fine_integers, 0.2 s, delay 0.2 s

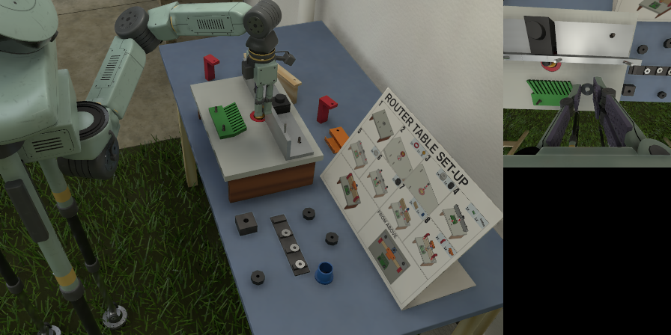R 667 62 242, 0 -1 -100, 4 -100 1, 20. Base. Camera 344 -894 1030, 21 67 -71, 96 -29 1
66671,6210,24206,31346,617,11,2028,0,0,0

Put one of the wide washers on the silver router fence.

68705,15950,26027,31415,633,8,1510,20,20,0
